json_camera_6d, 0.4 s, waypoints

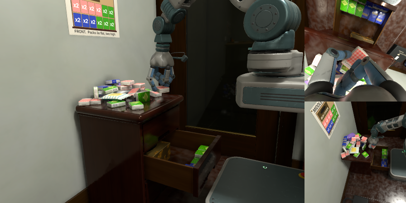R 38 -66 953, -4 94 34, -85 15 -51, 38, tips 0 -28 158, -23 0 97, 0 29 158, 15 0 129. Base. Camera 793, -4 -97 -23
{"arm": {"position": [0.038, -0.066, 0.953], "rotation": [0.530, 0.306, -0.791, -0.847, 0.151, -0.509], "gripper": 0.038, "thumb": [0.000, -0.028, 0.158], "index": [-0.023, 0.000, 0.097], "middle": [0.000, 0.029, 0.158], "ring": [0.015, 0.000, 0.129]}, "base": [0.000, 0.000, 0.000]}

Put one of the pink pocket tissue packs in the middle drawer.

{"arm": {"position": [0.091, -0.010, 0.897], "rotation": [0.667, 0.263, -0.697, -0.744, 0.181, -0.643], "gripper": 0.034, "thumb": [0.000, -0.026, 0.157], "index": [-0.024, 0.000, 0.098], "middle": [0.000, 0.026, 0.158], "ring": [0.017, 0.000, 0.127]}, "base": [0.000, 0.000, 0.000]}
